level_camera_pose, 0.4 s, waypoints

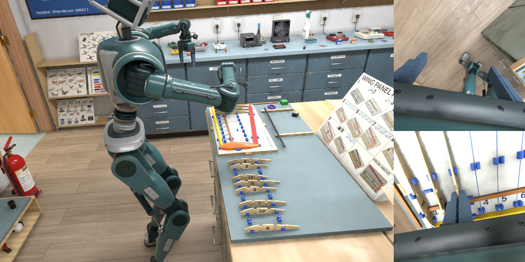R 117 585 1223, 1 100 -1, 4 -1 -100, 2. L -83 444 1608, 0 100 1, 59 1 -81, 110. Base. Camera 637, -3 49 87, 100 6 0
R529646556501600499504499400002 L479611652500600501559501419110 B500500500

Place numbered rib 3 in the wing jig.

R529647556500600499504498400014
